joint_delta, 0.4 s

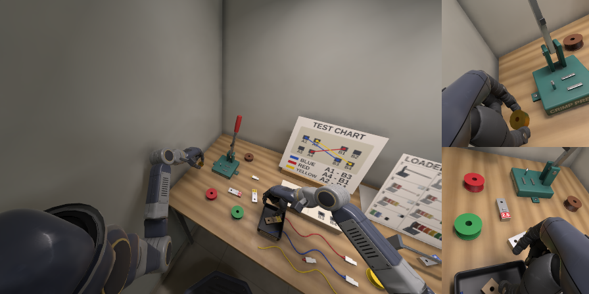R joints 59 47 -87 101 68 -66 -4, 426 -88 80, -23 19 -95, 70 71 -3, 26, tips 15 19 124, 15 75 125, 6 44 74, -10 40 65, -21 39 59. L joints 26 19 -6 95 32 -73 -21, 548 263 96, 18 -23 -96, -97 10 -20, 12, tips 16 -28 124, 16 -65 125, 7 -45 63, -10 -43 56, -22 -42 51. Torso joints 599. Base. Camera 112 23 666, 70 21 -68, 29 -96 0

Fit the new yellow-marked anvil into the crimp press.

R253598619206744393180500t500500500i500500500m500500500r500500500l501499500 L501499500502501499500488t502483495i502517494m500501501r500501500l500500500 B500500500
